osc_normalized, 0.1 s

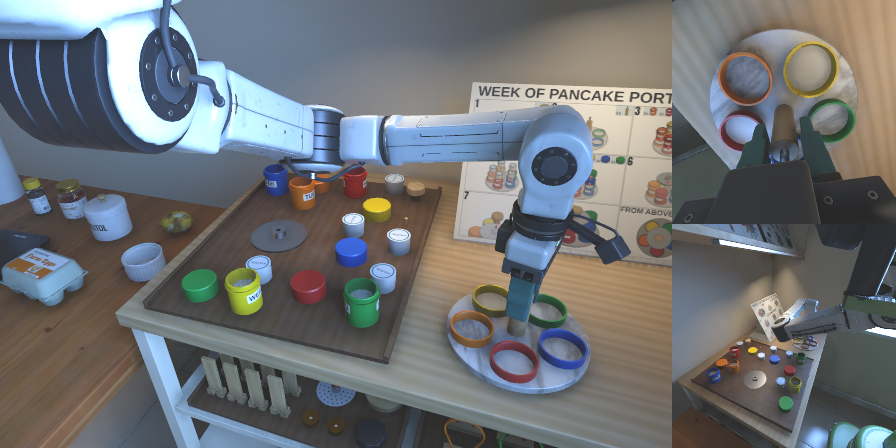R 600 -347 74, 0 1 -100, 96 -29 0, 35. Base. Camera 51 -287 531, 79 31 -54, 33 -94 -5

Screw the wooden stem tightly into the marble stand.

[0.000, 0.000, 0.000, 0.000, 0.000, 0.000, 0.97, 0.000, 0.000, 0.000]
